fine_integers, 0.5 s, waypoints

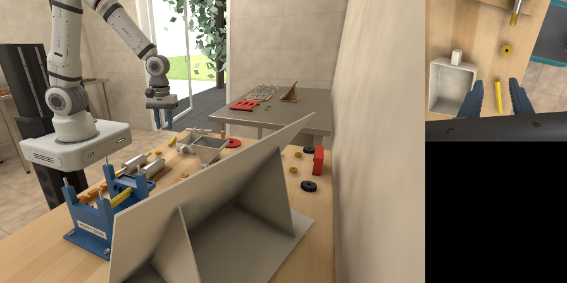R 417 119 961, 0 -1 -100, -95 -30 1, 36. Base. Camera 935 -554 1245, -39 83 -39, 91 41 -2
41692,11869,96115,25278,-18517,3,3579,0,0,0

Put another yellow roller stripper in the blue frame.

38893,19093,90486,25421,-18452,-57,3579,-87,0,0
